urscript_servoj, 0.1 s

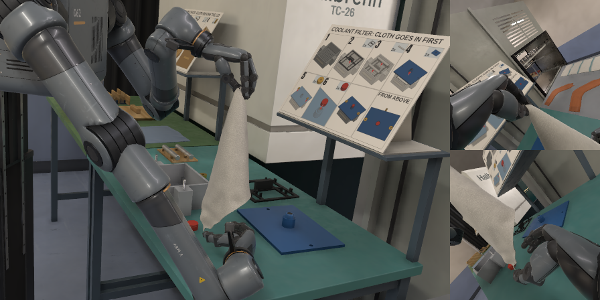R joints 47 17 -125 19 34 87 119, 475 -46 873, -72 68 -16, 69 73 -1, 48, tips 17 14 124, 26 79 124, 6 79 125, -15 79 121. L joints 27 24 -48 137 -13 -96 52, 491 26 1194, 43 -5 -90, -90 10 -43, 0, tips 14 -43 123, 24 -50 125, 6 -50 126, -13 -48 121. Torso joints 785. Base. Camera 558 -1060 1366, -9 96 -28, 99 12 10
servoj([0.8182, 0.2935, -2.1738, 0.3341, 0.5938, 1.5151, 2.0736]) # right
rq_move(127) # right
set_thumb([0.017, 0.014, 0.124]) # right
set_index([0.026, 0.079, 0.124]) # right
set_middle([0.006, 0.079, 0.125]) # right
set_ring([-0.015, 0.079, 0.121]) # right
servoj([0.4715, 0.4153, -0.8306, 2.3855, -0.2319, -1.6728, 0.9041]) # left
rq_move(255) # left
set_thumb([0.014, -0.043, 0.123]) # left
set_index([0.024, -0.050, 0.125]) # left
set_middle([0.006, -0.050, 0.126]) # left
set_ring([-0.013, -0.048, 0.121]) # left
set_torso([0.785])
set_base([0.000, 0.000, 0.0000])

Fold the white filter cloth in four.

servoj([0.8139, 0.2715, -2.2097, 0.2962, 0.6290, 1.5382, 2.0819]) # right
set_index([0.027, 0.079, 0.124]) # right
set_ring([-0.016, 0.079, 0.121]) # right
servoj([0.4728, 0.4138, -0.8318, 2.3836, -0.2331, -1.6736, 0.9053]) # left
rq_move(254) # left
set_thumb([0.022, -0.078, 0.105]) # left
set_index([0.022, -0.027, 0.114]) # left
set_middle([0.006, -0.037, 0.118]) # left
set_ring([-0.012, -0.048, 0.121]) # left
